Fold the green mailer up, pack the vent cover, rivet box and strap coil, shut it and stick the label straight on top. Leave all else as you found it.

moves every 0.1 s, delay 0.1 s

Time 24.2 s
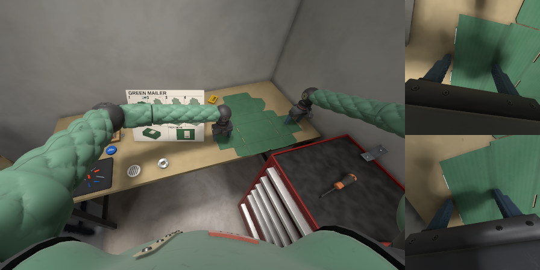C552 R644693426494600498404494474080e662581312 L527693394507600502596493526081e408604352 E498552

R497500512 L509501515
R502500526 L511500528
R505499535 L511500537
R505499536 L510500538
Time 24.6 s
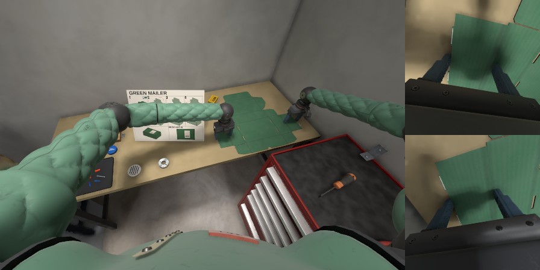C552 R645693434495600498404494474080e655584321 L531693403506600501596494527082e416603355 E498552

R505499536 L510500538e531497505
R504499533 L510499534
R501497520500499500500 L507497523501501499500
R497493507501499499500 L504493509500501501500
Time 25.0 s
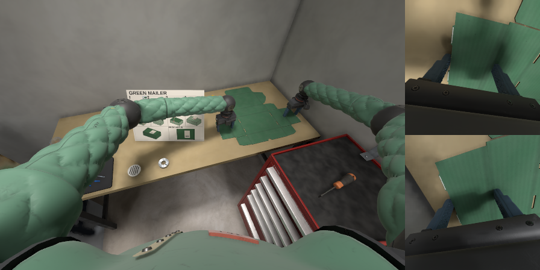C552 R649693448495600497403495475081e644587331 L534693417505600501596495527081e426601356 E498552

R495488500503499496500e496495507 L503488501500501504500
R493483497503499492500 L505484497499501507500
R490479495504499488500 L507481497497500511500
R487479495504499486500 L509481499497500513500
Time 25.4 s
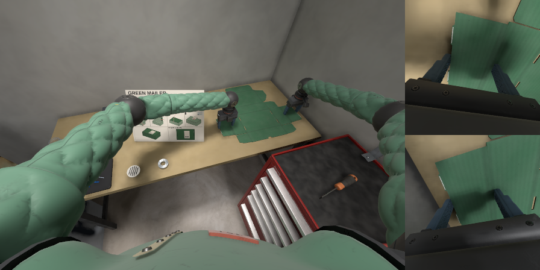C552 R648690447505600501403505474082e648581327 L535690416495600498596505526082e432596357 E498552

R484481495503500488500 L514481501497500512500
R481483495502500492500 L517482503498500508500
R477484495500499501500 L520483505500500499500
R477485495497499509500 L519485504502500491500
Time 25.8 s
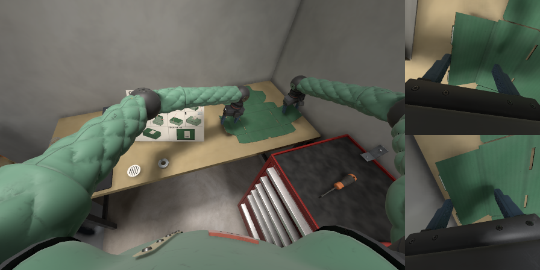C552 R643682446522597506406523475082e651576327 L540682419479598494594522526082e446592359 E498552

R490485498496499513500 L505485500504500487500
R506487497496500514500 L492487492504500486500e465503501
R509492473496500514500e513503485 L501494472504500486500e467509497
R503497448497500513500e527501469 L520499454504500487500e482518493
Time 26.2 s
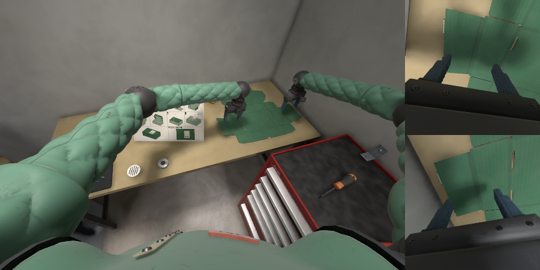C552 R642677444505600501404505474080e656575321 L541677417495600499596505526080e432592359 E498552

R501499457498500508500 L521500462502500492500e497516493
R501497482 L509498484e507507497
L499499499500500499500
hold
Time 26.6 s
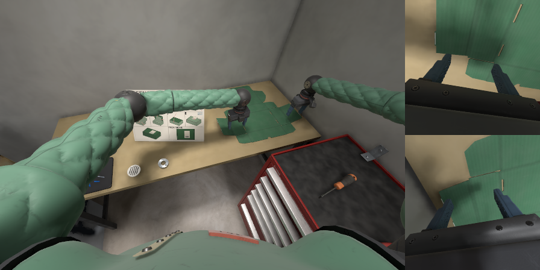C552 R642677431495600499404495474080e662574315 L548677406505600502596495526080e428595359 E498552

R497500501500500500500 L497500502
hold
hold
hold
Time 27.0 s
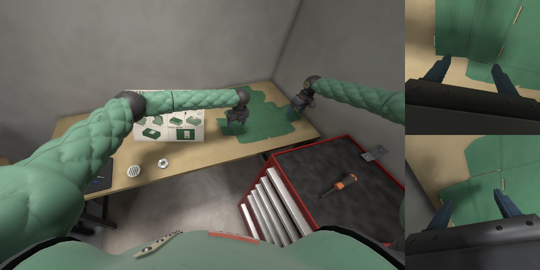C552 R642678431495600498404495474080e663574313 L548678405506600501596494526080e429595357 E498552

R500496497 L499497497
R500497498 L499497497
R500497498 L499497497
hold
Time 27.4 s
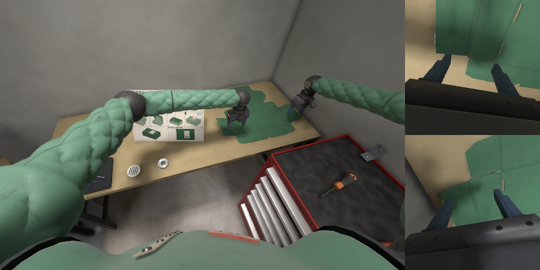C552 R642677431495600498404495474080e663574314 L547677405506600502596494526080e428595358 E498552

hold
R494511482500500501500 L511511487
R489524465 L523524475500501499500
R489530456500500501500 L530531468
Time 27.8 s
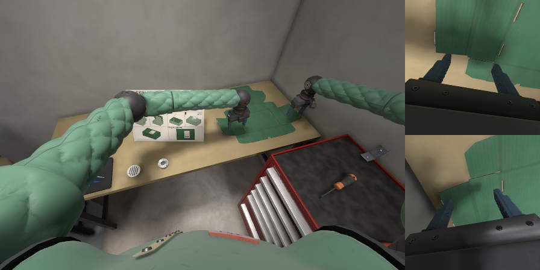C552 R641683423495600498404494474080e666575308 L553682399506600501596494526080e433599356 E498552

R488527461 L527528472501500499500
R491522475500500501500e498510499 L516523482
R493515490 L506516494
R493505499 L502507501
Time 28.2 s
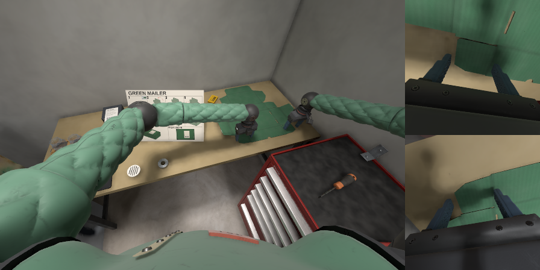C552 R636693413493600499404493474080e667577305 L560692393507600502596493526080e438605354 E498552

R492500498 L504501502
R493497497500500500500 L505497501500500500500
R496493498500500498500 L504493500500500502500
R496488499502500494500 L504487500499501506500
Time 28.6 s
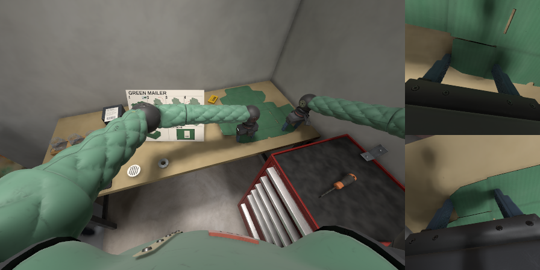C552 R636692413495600499403495474081e669577304 L561693393505600501596495526081e442605354 E498552

R494485498503500490500 L504484500497501510500e534485503
R491484496503500488500 L506484500497500511500
R491485497503500489500 L506485500497500510500
R499495499500499499500 L498495497500500500500
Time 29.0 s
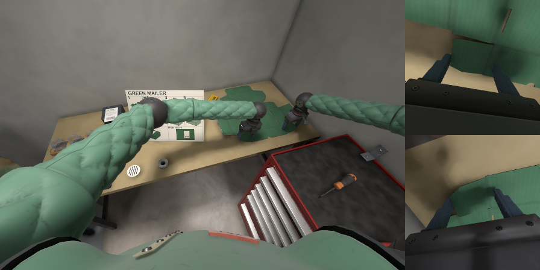C552 R634688412511599503404512475081e669573305 L562688394489599497596511525081e453599356 E498552

R508506502497499511500 L490505496503500489500
R508512502495500518500 L489512497505500483500
R502510500495500520500 L495511498505500480500
R495503498495500518500 L503504499505500481500
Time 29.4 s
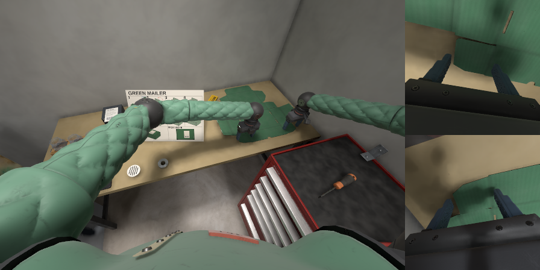C552 R636691413495600498404495474080e668577304 L560691393505600501597495525080e437605354 E498552

R494494497496500518494 L506495500505500482494
R496485497495500522500e492512508 L504485499506500478500e469514491
R499481498494501525481e490514509 L499480499508499475481
R493479498498502523500e494513503 L502478500511498479500
